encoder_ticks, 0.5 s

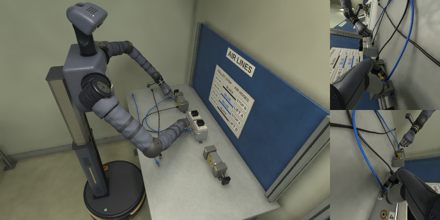R joints 43 31 -74 78 69 -27 -68, 574 -69 907, 54 2 -84, -4 100 0, 0, tips 15 39 123, 17 53 124, 7 44 68, -10 40 61, -21 39 54. L joints 67 55 -116 73 3 21 16, 562 320 909, 58 2 -81, -3 100 0, 0, tips 17 -37 124, 17 -55 124, 7 -44 67, -10 -42 60, -21 -40 55. Torso joints 886. Base. Camera 179 -910 1854, 20 74 -64, 97 -24 3
2543,2403,1210,2938,2836,1744,1276,0,15,39,123,17,53,124,7,44,68,-10,40,61,-21,39,54,2814,2672,729,2884,2085,2289,2226,0,17,-37,124,17,-55,124,7,-44,67,-10,-42,60,-21,-40,55,886,0,0,2048

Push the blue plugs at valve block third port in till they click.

2564,2377,1214,2874,2909,1742,1198,0,18,64,112,21,31,112,7,44,63,-10,41,57,-21,41,52,2820,2633,723,2813,2086,2324,2248,0,17,-49,120,18,-44,120,7,-44,67,-10,-42,60,-21,-40,55,886,0,0,2048
